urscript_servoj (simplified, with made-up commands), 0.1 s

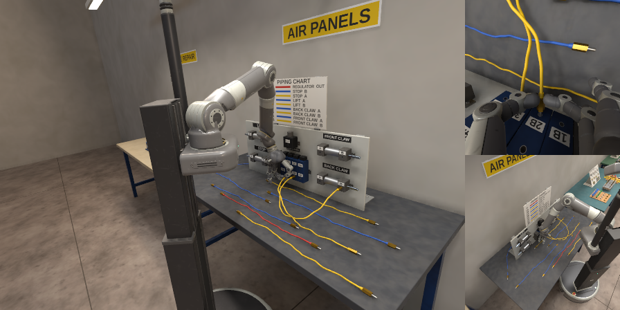R joints -46 66 20 94 -82 50 -32, 411 439 85, 33 -17 -93, -65 67 -35, 5, tips 0 -17 159, 30 95 176, 0 11 161, -30 95 176. Torso joints 984. Base. Camera 197 -926 701, -5 95 -31, 99 2 -10
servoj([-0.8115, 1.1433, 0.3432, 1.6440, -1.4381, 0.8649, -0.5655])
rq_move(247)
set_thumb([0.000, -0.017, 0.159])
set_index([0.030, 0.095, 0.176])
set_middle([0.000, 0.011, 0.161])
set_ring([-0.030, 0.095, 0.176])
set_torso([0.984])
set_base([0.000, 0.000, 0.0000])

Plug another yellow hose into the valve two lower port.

servoj([-0.8132, 1.1432, 0.3475, 1.6300, -1.4291, 0.8748, -0.5842])
rq_move(255)
set_thumb([0.000, 0.001, 0.147])
set_middle([0.000, -0.016, 0.139])
set_ring([-0.030, 0.095, 0.175])
set_base([0.000, 0.000, -0.0003])
